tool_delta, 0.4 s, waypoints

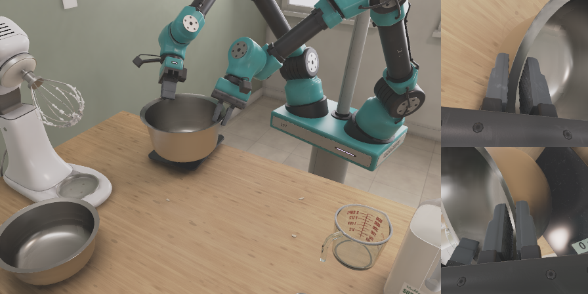R -156 457 977, -8 70 -71, -34 65 68, 8. L 0 474 862, -39 78 -49, -92 -38 11, 15. Camera 641, 0 55 84, 100 0 0

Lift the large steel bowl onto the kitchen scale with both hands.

R494550466501498495492 L437508477502501498485
